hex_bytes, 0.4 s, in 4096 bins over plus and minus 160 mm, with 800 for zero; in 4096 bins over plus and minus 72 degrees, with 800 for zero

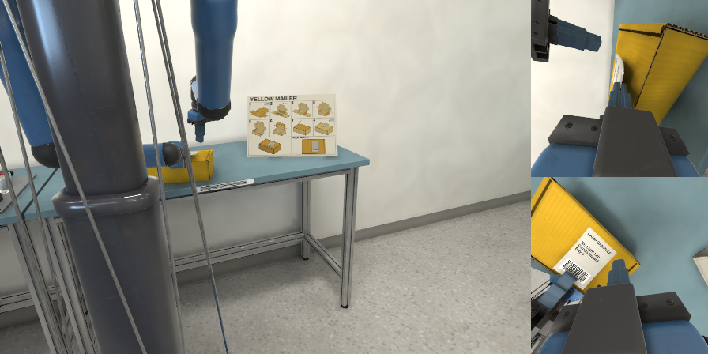R -281 312 1331, -16 97 18, 54 -7 84, 0. L -332 350 1228, -5 29 96, 1 96 -29, 0. Base. Camera 1302, -1 34 94, 100 4 0

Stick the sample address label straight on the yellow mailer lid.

99C6608E6800800800FFF7FB831800800800800FF4800800800
